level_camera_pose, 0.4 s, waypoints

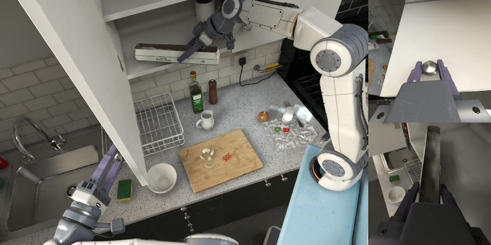R -71 512 712, -71 67 19, 26 0 97, 47. L -221 472 296, 33 0 94, 0 -100 0, 33. Camera 1088, -10 78 61, 99 13 0
R482628428429567519526500597047 L445618324533500594500400500033

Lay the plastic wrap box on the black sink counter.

R489628405433567531541499591042 L445618324532500595500400500027
